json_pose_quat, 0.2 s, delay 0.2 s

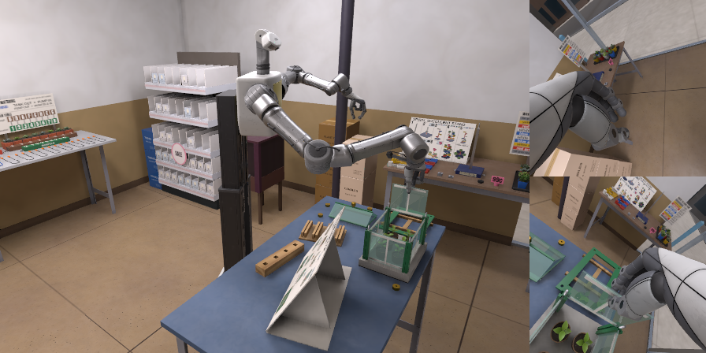R 722 -315 258, -2 -2 -100, 39 92 -3, 0, tips 18 45 133, 25 59 133, 9 58 131, -11 43 71. L 523 457 385, 0 0 -100, -98 -19 0, 18, tips 16 -34 134, 26 -68 135, 7 -68 135, -11 -44 71. Base. Camera 441 -1721 851, -21 91 -37, 98 21 -2
{"right": {"position": [0.722, -0.315, 0.258], "rotation": [0.006, -0.198, -0.980, 0.013], "gripper": 0.000, "thumb": [0.018, 0.045, 0.133], "index": [0.025, 0.059, 0.133], "middle": [0.009, 0.058, 0.131], "ring": [-0.011, 0.043, 0.071]}, "left": {"position": [0.523, 0.457, 0.385], "rotation": [0.001, 0.773, -0.635, 0.001], "gripper": 0.018, "thumb": [0.016, -0.034, 0.134], "index": [0.026, -0.068, 0.135], "middle": [0.007, -0.068, 0.135], "ring": [-0.011, -0.044, 0.071]}, "base": [0.000, 0.000, 0.000]}

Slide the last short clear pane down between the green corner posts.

{"right": {"position": [0.722, -0.316, 0.239], "thumb": [0.024, 0.072, 0.120], "index": [0.023, 0.046, 0.127], "middle": [0.005, 0.047, 0.124], "ring": [-0.011, 0.043, 0.072]}, "left": {"position": [0.522, 0.457, 0.385], "ring": [-0.011, -0.044, 0.072]}}
